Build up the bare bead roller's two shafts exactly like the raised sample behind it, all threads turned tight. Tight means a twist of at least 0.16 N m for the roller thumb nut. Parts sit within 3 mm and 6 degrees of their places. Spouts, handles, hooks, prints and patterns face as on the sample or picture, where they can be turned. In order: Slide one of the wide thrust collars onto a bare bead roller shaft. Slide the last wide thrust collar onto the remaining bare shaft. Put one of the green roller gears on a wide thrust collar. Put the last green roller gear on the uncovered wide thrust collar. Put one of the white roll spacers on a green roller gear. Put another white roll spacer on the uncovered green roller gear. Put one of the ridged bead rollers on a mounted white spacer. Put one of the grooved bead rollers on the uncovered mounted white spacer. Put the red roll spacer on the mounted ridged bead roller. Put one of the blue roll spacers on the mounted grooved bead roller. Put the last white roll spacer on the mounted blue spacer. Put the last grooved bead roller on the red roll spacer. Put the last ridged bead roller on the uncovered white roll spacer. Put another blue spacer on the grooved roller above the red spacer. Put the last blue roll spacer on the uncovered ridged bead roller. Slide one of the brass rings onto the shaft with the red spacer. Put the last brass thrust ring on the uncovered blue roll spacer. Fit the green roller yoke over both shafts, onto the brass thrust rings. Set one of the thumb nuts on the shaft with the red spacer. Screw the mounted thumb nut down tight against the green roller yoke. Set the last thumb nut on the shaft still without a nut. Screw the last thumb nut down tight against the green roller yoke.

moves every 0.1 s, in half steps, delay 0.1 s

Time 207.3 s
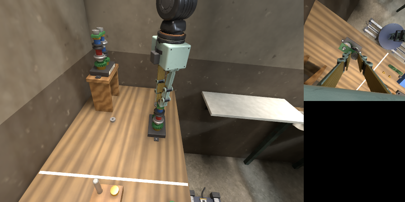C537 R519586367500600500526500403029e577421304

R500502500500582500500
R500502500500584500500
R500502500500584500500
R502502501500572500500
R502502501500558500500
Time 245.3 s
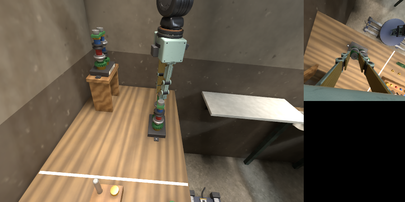C537 R520586381500600501541500409037e577425311

R500500500500416500500
R502500501500416500500
R502500501500418500500
R500502500500418500500
R498502499498418499500
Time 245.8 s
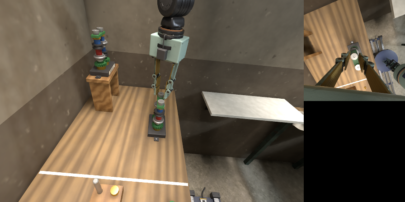C537 R520586381500600501593501464037e577424311

R500500500498418499500
R500500500500416500500
R500498500500416500500
R500500500500418500500
R500500500500418500500
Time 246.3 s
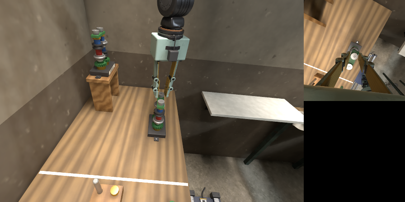C537 R520586381500600500592500539037e577425312

R500500500500418500500
R500500500500418500500
R500500500500416500500
R500500500500416500500
R500500500500418500500
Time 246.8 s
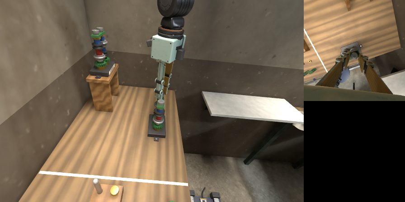C537 R520586381500600500538500593037e577425312

R500500500500418500500
R500500500500418500500
R500500500500416500500
R500500500500416500500
R500500500500418500500
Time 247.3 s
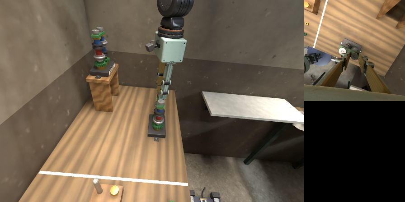C537 R520586381500600500463500593037e577425312

R500500500500418500500
R500500500500418500500
R500500500500418500500
R500500500500416500500
R500500500500416500500
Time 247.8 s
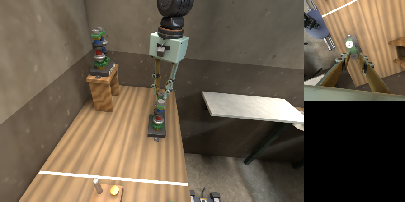C537 R520586381500600500408500540037e577425312

R500500500500418500500
R500500500500418500500
R500500500500418500500
R500500500500426500500
R500500500500440500500
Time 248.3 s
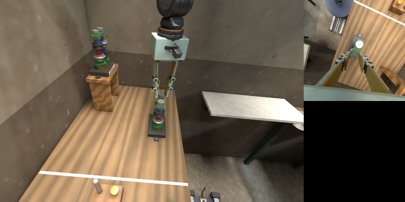C537 R520586381500600500406500467037e577425312

R500500500500462500500
R500500500500484500500
hold
R500500500500500500477
hold
hold
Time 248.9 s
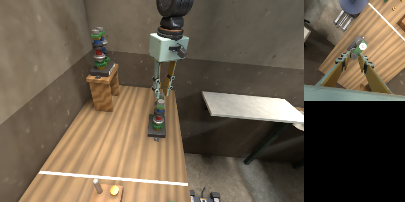C537 R520586381500600500413500451037e577425311

hold
hold
hold
R500500500500502500500
R500500500500516500500
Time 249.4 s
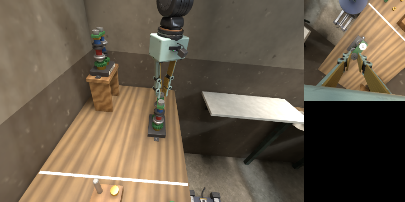C537 R520586381500600500413500451027e577425311

R500500500500538500500
R500500500500558500500
R500500500500574500500
R500500500500580500500
R500500500500582500500
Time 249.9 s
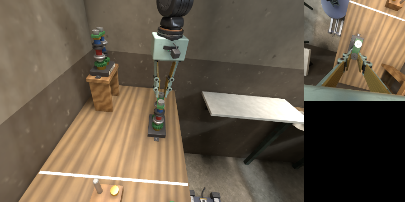C537 R520586381500600500400500504027e577425312

R502500501500584500500
R502500501500584500500
R502500501500582500500
R500500500500582500500
R500500500500584500500
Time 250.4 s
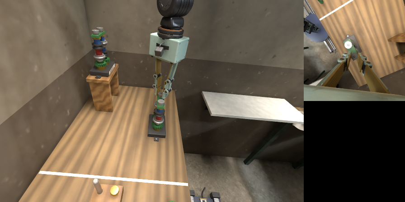C537 R520586381500600500431500573027e577425312

R502500501500584500500
R502500501500582500500
R502500501500582500500
R502500501500584500500
R502500501500584500500
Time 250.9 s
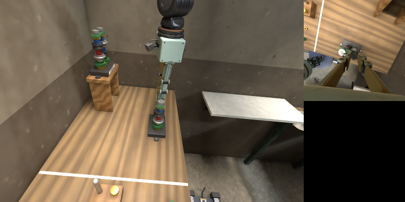C537 R520586381500600500502500600027e577425312

R500500500500582500500
R500500500500582500500
R500500500500584500500
R502500501500584500500
R502500501500582500500
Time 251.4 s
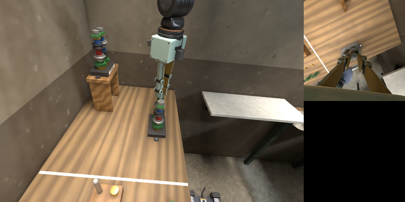C537 R520586381500600500572500570027e577425312

R500500500500582500500
R500500500500584500500
R500500500500584500500
R500500500500582500500
R500500500500582500500
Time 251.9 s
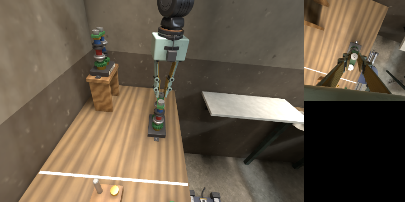C537 R520586381500600500600500500027e577425312

R500500500500584500500
R500502500500584500500
R500502500500582500500
R500502500500582500500
R500502500500582500500
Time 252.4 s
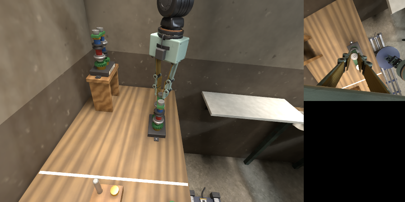C537 R520586381500600500572500430027e577425312

R500502500500584500500
R500502500500584500500
R500502500500582500500
R500502500500582500500
R500502500500584500500
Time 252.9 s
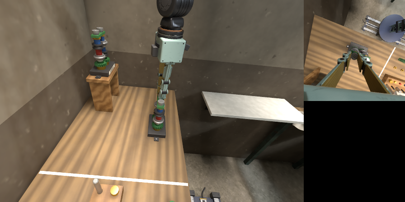C537 R520586381500600500502500400027e577425312

R500502500500584500500
R500502500500580500500
R500502500500570500500
R500502500500556500500
R500502500500532500500
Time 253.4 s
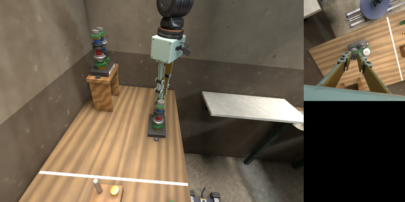C537 R520586381500600500439500421027e577425312

hold
hold
R500502500500500500510
hold
hold
hold
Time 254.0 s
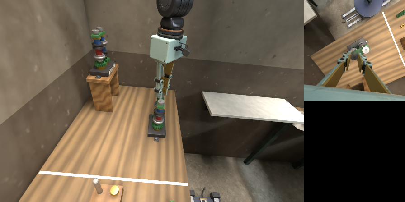C537 R520586381500600500435500424033e577425312

R500498500500494500500
R500498500500476500500
R500500500500456500500
R499500502500438500500
R500500500500424500500
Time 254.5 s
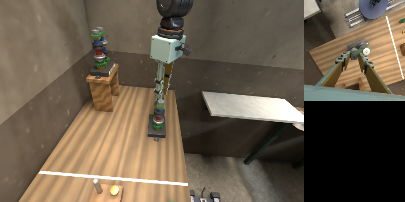C537 R520587381501600500454500411037e577425312

R500500500500418500500
R500500500500416500500
R500500500500416500500
R500500500500416500500
R500500500500418500500
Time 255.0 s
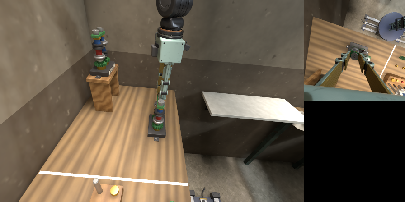C537 R520586381501600500528500404037e577425312

R500500500500418500500
R500500500500418500500
R500500500500418500500
R500500500500416500500
R500500500500416500500
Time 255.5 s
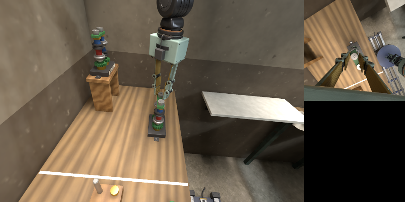C537 R520586381500600501587500451037e577425311

R500500500500418500500
R500500500500418500500
R500500500500418500500
R500500500500416500500
R500500500498416499500
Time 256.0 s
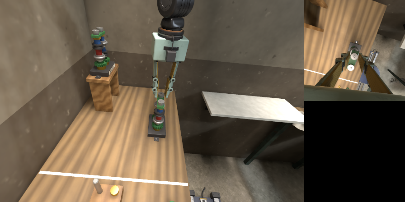C537 R520586381500600501597500526037e577425311

R500500500498418499500
R500500500500418500500
R500500500500418500500
R500500500500418500500
R499502502500418500500
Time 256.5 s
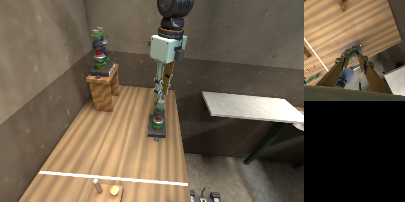C537 R520586381500600500551500586037e577425312

R500500500500416500500
R500498500500416500500
R500500500500416500500
R500500500500418500500
R500500500500418500500
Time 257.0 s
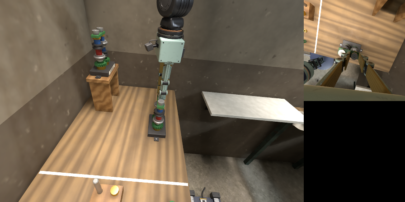C537 R520586381500600500476500597037e577425312

R500500500500418500500
R500500500500418500500
R500500500500416500500
R500500500500416500500
R500500500500418500500
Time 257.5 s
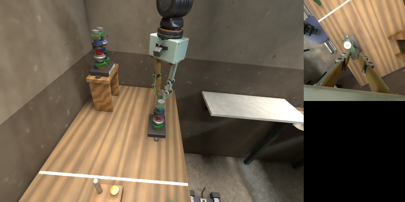C537 R520586381500600500415501552037e576425312

R500500500500418500500
R500500500500418500500
R500500500500418500500
R500500500500422500500
R500500500500432500500
